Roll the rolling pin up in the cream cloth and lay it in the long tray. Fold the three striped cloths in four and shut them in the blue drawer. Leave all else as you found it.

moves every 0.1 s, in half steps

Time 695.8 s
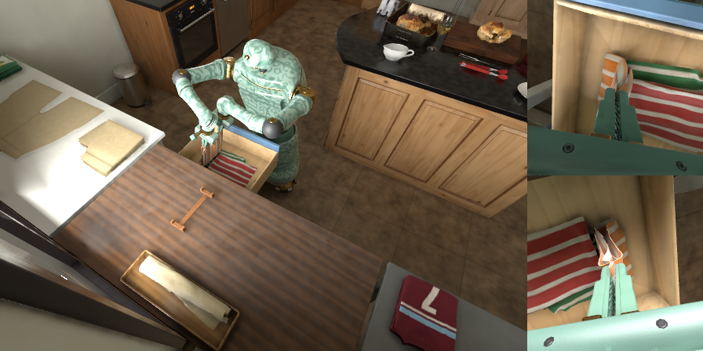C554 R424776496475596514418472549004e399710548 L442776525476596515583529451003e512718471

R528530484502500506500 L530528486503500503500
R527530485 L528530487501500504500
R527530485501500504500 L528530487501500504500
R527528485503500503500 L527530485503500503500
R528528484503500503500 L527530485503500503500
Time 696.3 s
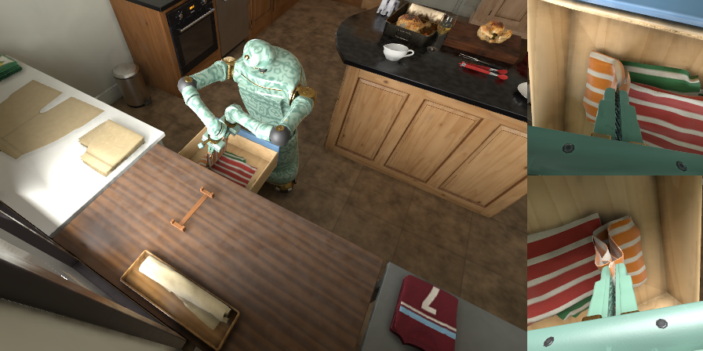C554 R431784492472595516419468549004e407715540 L448783521472595516582532452003e520724465

R527528485501500504500 L528528487503500503500
R527530485501500504500 L528528487503500503500
R527530485501500504500 L527530485503500503500
R527530485 L527532485
R527530485503500503500 L528530487501500502500
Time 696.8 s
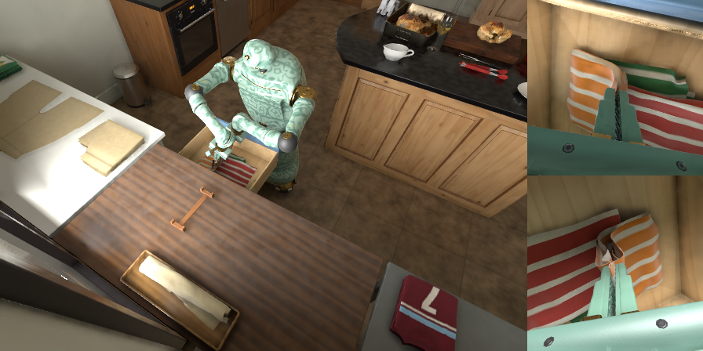C554 R439793488469593518420464548004e415721534 L456792516469593519581536453003e530730462

R527528485 L528528487501500504500
R528528484501498504500 L530528486
R528526484 L530528486501500502500
R530524483500500503500 L530526486503500503500
R531522481 L533524483
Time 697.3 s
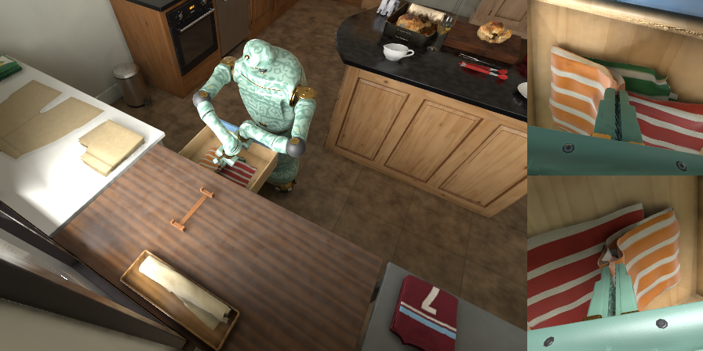C554 R446801483466592519421461547004e425727529 L463800512467592520579539453003e540735459

R534520482501500502500 L536520480
R536518480 L536518480
R536516480 L534516482
R527510485 L528510487
R518506490 L519506492
